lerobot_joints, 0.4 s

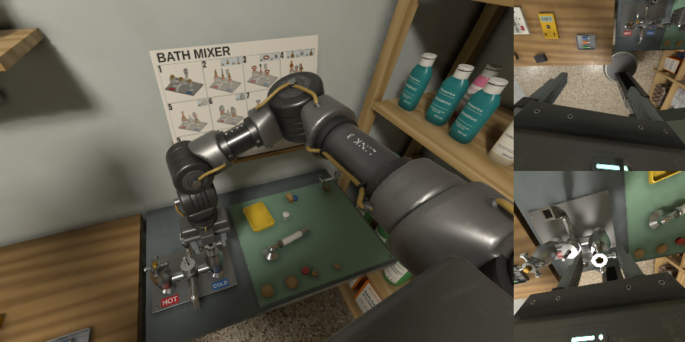R joints 91 9 -112 99 -69 -3 8, 478 -79 168, 1 -1 -100, -15 -99 1, 61. L joints 153 36 -122 122 -72 45 146, 400 271 531, 0 0 -100, -39 -92 0, 110. Torso joints 924. Base. Head -27 43. Camera 124 -37 761, 65 -33 -69, -46 -89 0
{"right_j1.pos": 90.9, "right_j2.pos": 9.4, "right_j3.pos": -111.6, "right_j4.pos": 98.8, "right_j5.pos": -69.0, "right_j6.pos": -2.7, "right_j7.pos": 7.6, "right_grip.pos": 55, "left_j1.pos": 152.5, "left_j2.pos": 36.4, "left_j3.pos": -122.2, "left_j4.pos": 122.4, "left_j5.pos": -72.2, "left_j6.pos": 45.3, "left_j7.pos": 145.9, "left_grip.pos": 100, "t1.pos": 924.2, "forward.pos": 0.0, "left.pos": 0.0, "turn_left.pos": 0.0, "pan.pos": -27.3, "tilt.pos": 43.4}

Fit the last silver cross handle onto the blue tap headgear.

{"right_j1.pos": 89.7, "right_j2.pos": 9.2, "right_j3.pos": -112.1, "right_j4.pos": 97.7, "right_j5.pos": -68.4, "right_j6.pos": -3.6, "right_j7.pos": 6.8, "right_grip.pos": 46, "left_j1.pos": 152.5, "left_j2.pos": 36.4, "left_j3.pos": -122.2, "left_j4.pos": 122.4, "left_j5.pos": -72.2, "left_j6.pos": 45.3, "left_j7.pos": 145.9, "left_grip.pos": 100, "t1.pos": 924.3, "forward.pos": 0.2, "left.pos": 0.0, "turn_left.pos": 0.0, "pan.pos": -27.1, "tilt.pos": 43.4}
